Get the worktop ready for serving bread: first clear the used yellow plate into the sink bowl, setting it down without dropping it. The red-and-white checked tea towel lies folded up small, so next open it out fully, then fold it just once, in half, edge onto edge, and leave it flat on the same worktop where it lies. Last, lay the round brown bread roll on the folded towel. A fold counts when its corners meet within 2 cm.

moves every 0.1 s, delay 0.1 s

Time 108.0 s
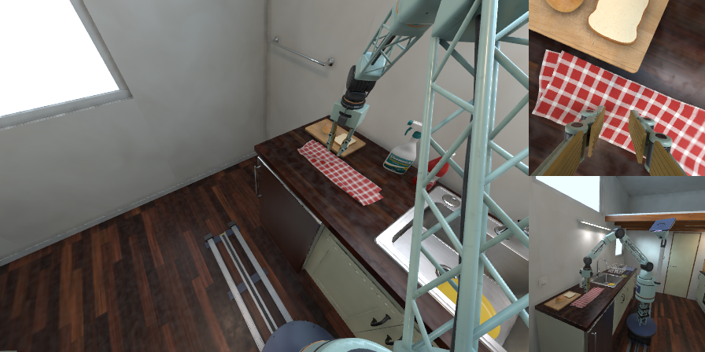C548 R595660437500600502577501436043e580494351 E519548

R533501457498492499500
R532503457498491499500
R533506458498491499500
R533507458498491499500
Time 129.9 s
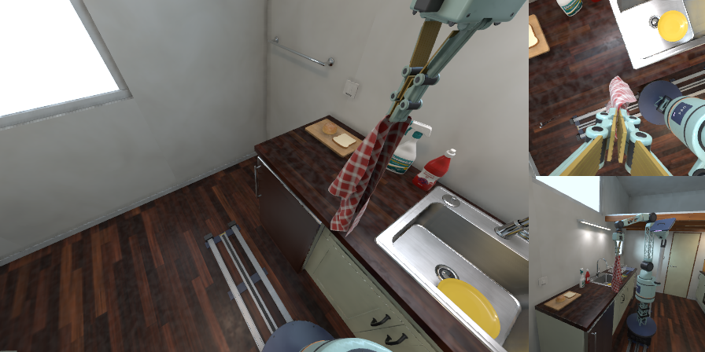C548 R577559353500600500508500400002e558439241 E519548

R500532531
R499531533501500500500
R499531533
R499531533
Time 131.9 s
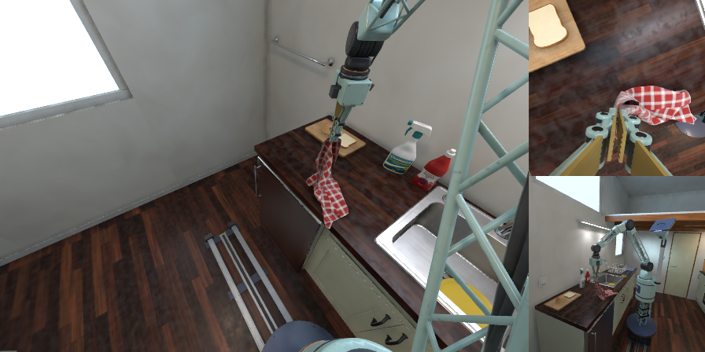C548 R576629425500600498505498400002e567475332 E519548

R500531535
R500530534
R499530535502501499500
R499531535
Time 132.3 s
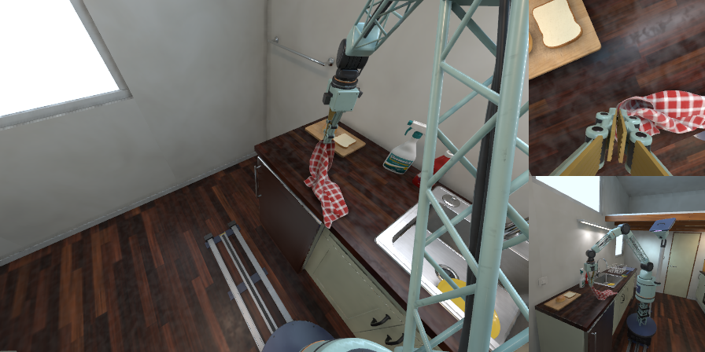C548 R576641437500600498504498400002e567484343 E519548

R499531535502501500500
R499531535503501500500
R499530534503501500500
R499530534503501500500
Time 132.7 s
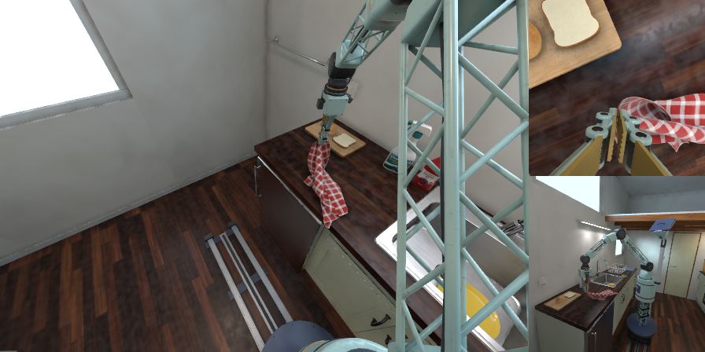C548 R575656454500600498502498400002e567503360 E519548

R500531535
R499531536502501500500
R499530535
R499529533503501500500
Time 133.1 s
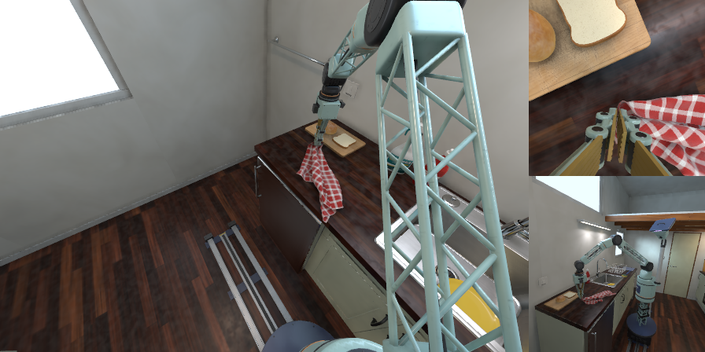C548 R575669468500600497501497400002e568521371 E519548

R500523527
R500516522
R499511518
R499511515
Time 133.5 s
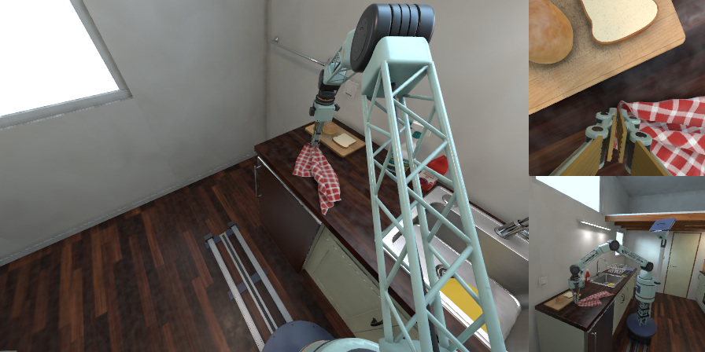C548 R575677477500600499501499400002e568531377 E519548

R500507509
hold
hold
hold
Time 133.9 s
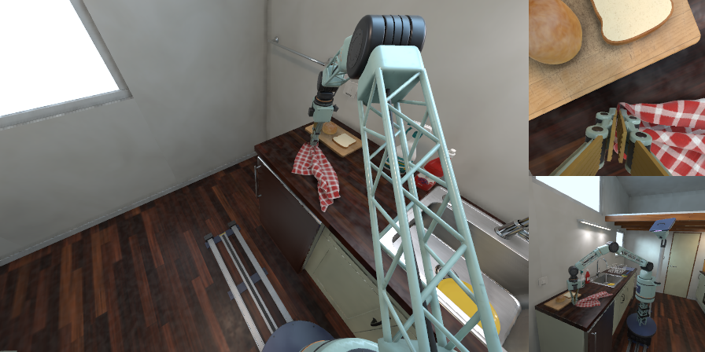C548 R575679480500600500501500400002e568535379 E519548

hold
R500499503500500499512
R500499506500500499520
R500499509
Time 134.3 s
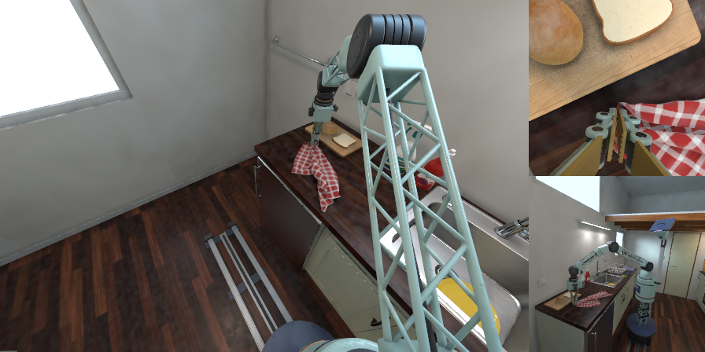C548 R575679481500600500501500400005e567535379 E519548

R501499510
R500499514
R500499518
R500496519
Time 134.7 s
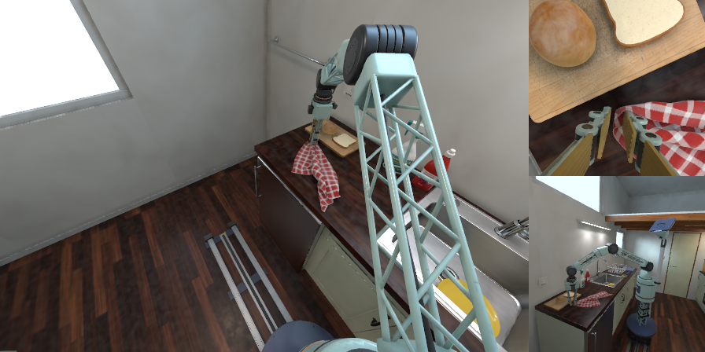C548 R575678487500600500501500400022e567542381 E519548

R500489516500500500504
R500477507
R501470495501499500511
R503468477501495500500
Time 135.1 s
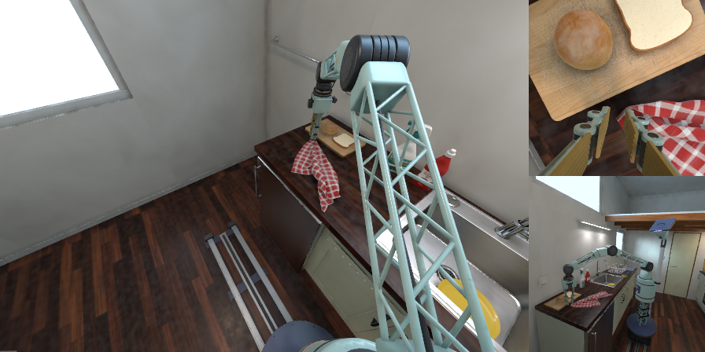C548 R575670490500600500501500400033e567541381 E519548

R504471461500491500507
R505476452500489501500
R505479449499489501504
R505483447498488500500
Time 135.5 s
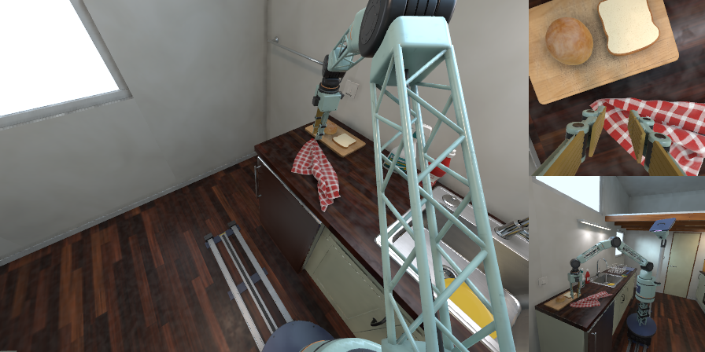C548 R577660474500600502514502401043e568522372 E519548

R504488447498488500500
R504493446497487500500
R505498445497487500500
R504502445497486500500
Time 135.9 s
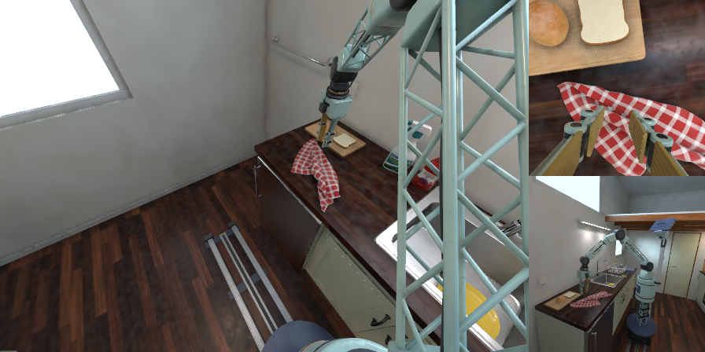C548 R579656449500600502534502406044e570498355 E519548

R504504445497486500500
R504505445497486500500
R504506445497486500500
R504505445497486500500
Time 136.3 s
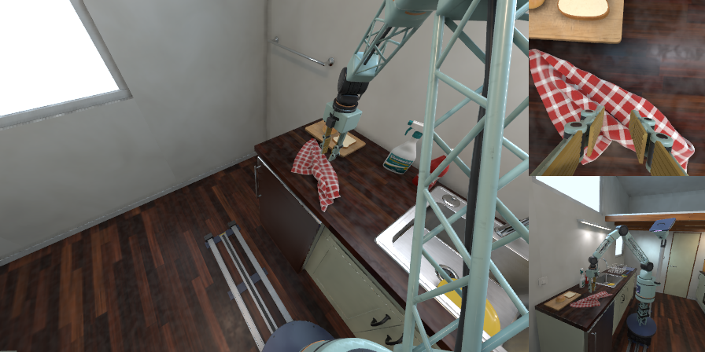C548 R581658428500600502551502414044e571489347 E519548

R505505446497487500500
R505505445498487500500
R505505446498486500500
R503505451497487500500
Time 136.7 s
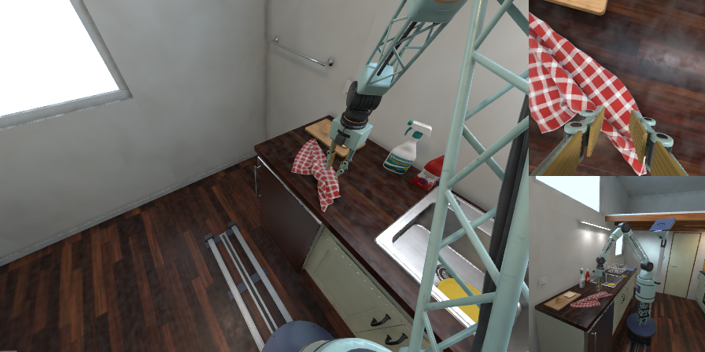C548 R583660402500600503569502428044e573478335 E519548

R503504459497490500500
R502502476498494500500
hold
hold
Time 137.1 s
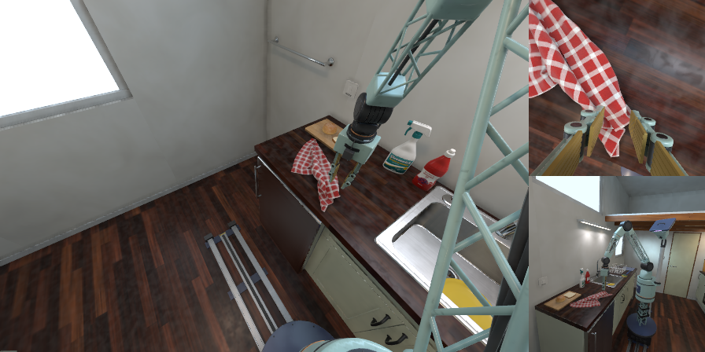C548 R584661391500600502576502435044e574474331 E519548

hold
R501504498499492499504
R502508497499484500507
R502509496499481500500
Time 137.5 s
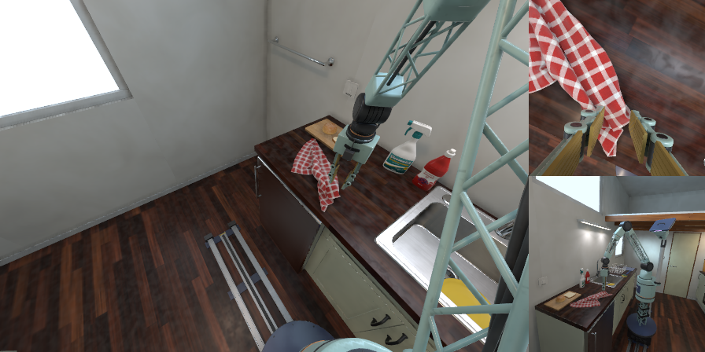C548 R584662390500600500581500441046e574475331 E519548

R503508496500481500503
R502508496500481500500
R502509496500480500503
R502510496500480500500
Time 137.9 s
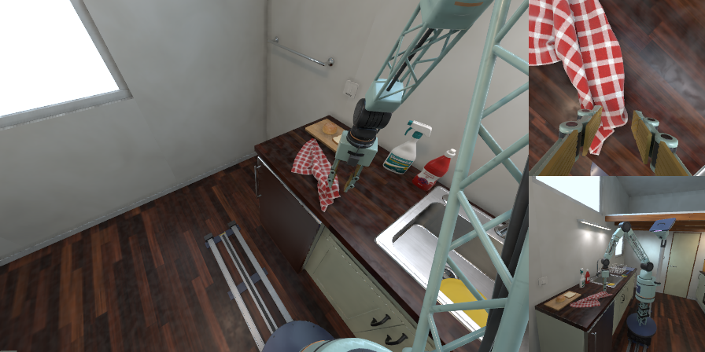C548 R585666389500600500596500470056e575477334 E519548

R502510496500482500500
R502515497500484500500
R501520497500487500500
R501521498500492500500
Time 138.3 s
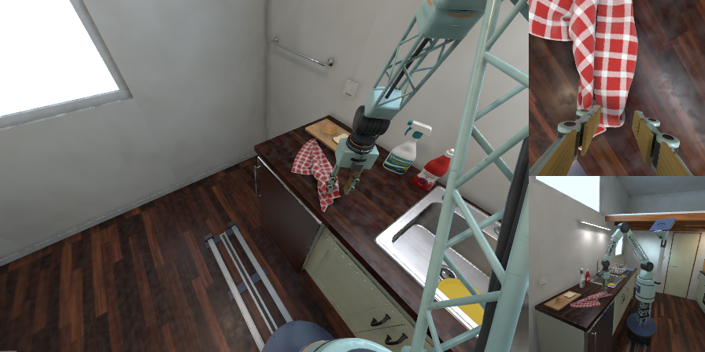C548 R586673387500600500600500495056e577481338 E519548

R500518499500497499491
R497511500
R495503501501501500481
R494500500
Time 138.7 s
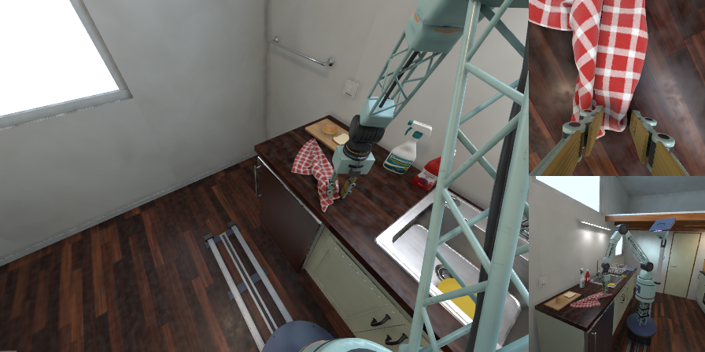C548 R585678387500600500600500497038e577484342 E519548

R494500500500500500490
R493501500500500500490
R493500500500500500490
R494500500500500500490
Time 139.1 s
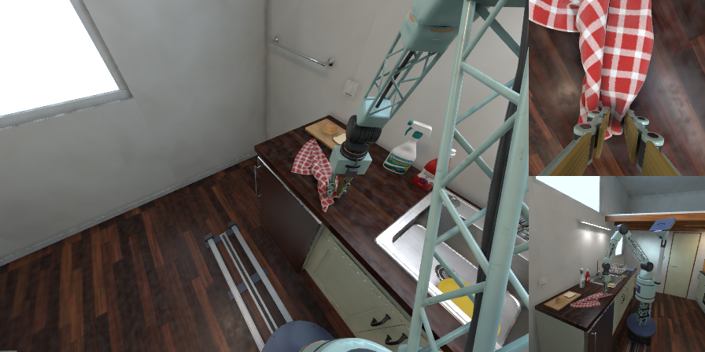C548 R582678387500600500600500497019e574484342 E519548

R494499500500500500490
R494499500500500500492
R494500500500500500495
R495500500
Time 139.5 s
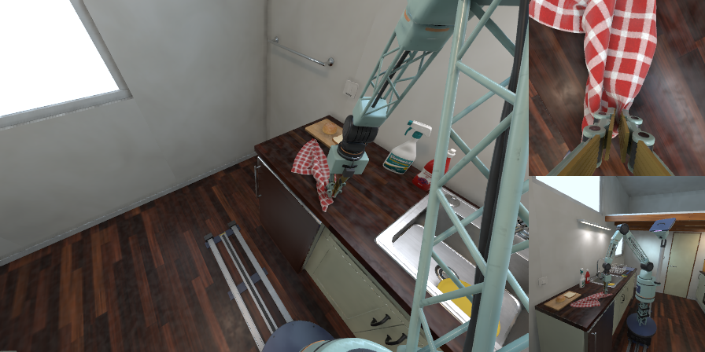C548 R579678387501600500600499497003e573484342 E519548

R497500500
hold
hold
hold
R502490500500499501500
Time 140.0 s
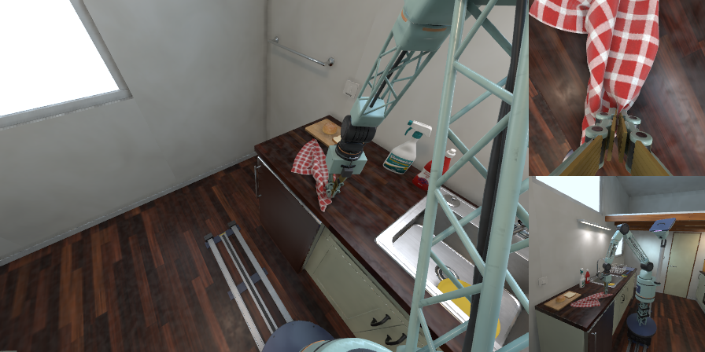C548 R579678387501600500600499497003e572484342 E519548

R504479501500497500500
R510472501500495500500
R515473502500493500500
R525477504499491500500
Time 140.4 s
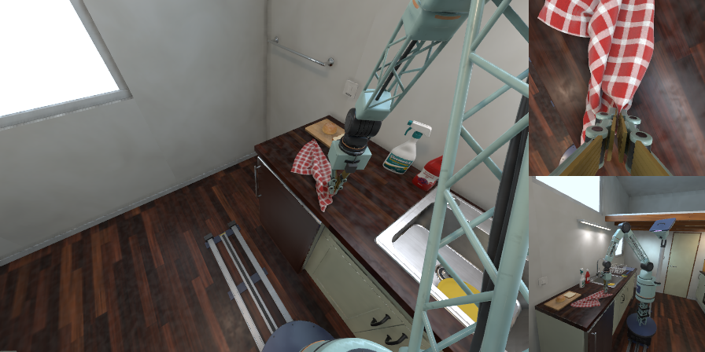C548 R582669387500600500600500503003e574477334 E519548

R529480505499490500500
R529484506500490500500
R524487504500492500500
R514492502500495499500
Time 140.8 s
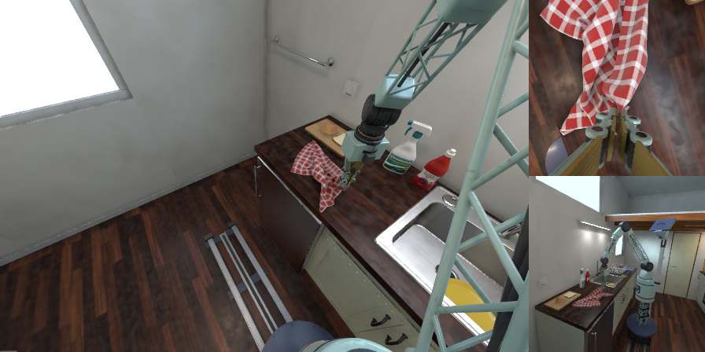C548 R593660389499600500599501517003e580475330 E519548

hold
hold
hold
hold
